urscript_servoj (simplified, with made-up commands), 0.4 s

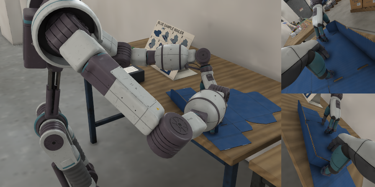R joints 50 44 -60 96 59 -48 -5, 661 -142 826, 0 0 -100, 68 74 0, 85, tips 21 5 153, 30 110 155, 6 111 155. L joints 51 20 -40 68 72 -76 -66, 726 58 823, 0 0 -100, -2 100 0, 60, tips 21 -18 153, 30 -98 155, 6 -98 154. Torso joints 557. Base. Camera -107 -1374 1741, 27 84 -47, 95 -31 -2
right: servoj([0.8691, 0.7712, -1.0459, 1.6723, 1.0291, -0.8457, -0.0905])
right: rq_move(73)
right: set_thumb([0.021, 0.005, 0.153])
right: set_index([0.030, 0.110, 0.155])
right: set_middle([0.006, 0.111, 0.155])
left: servoj([0.8953, 0.3418, -0.7029, 1.1893, 1.2549, -1.3338, -1.1443])
left: rq_move(126)
left: set_thumb([0.021, -0.018, 0.153])
left: set_index([0.030, -0.098, 0.155])
left: set_middle([0.006, -0.098, 0.154])
set_torso([0.557])
set_base([0.000, 0.000, 0.0000])

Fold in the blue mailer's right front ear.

right: servoj([0.9473, 0.6713, -1.0985, 1.5799, 1.2251, -0.8913, -0.4298])
right: rq_move(75)
right: set_thumb([0.021, 0.006, 0.154])
right: set_index([0.030, 0.111, 0.155])
right: set_middle([0.006, 0.110, 0.154])
left: servoj([0.8899, 0.3359, -0.7060, 1.1665, 1.2499, -1.3173, -1.1675])
left: rq_move(122)
left: set_thumb([0.021, -0.019, 0.154])
left: set_index([0.030, -0.102, 0.155])
set_torso([0.555])
set_base([0.000, 0.000, -0.0001])
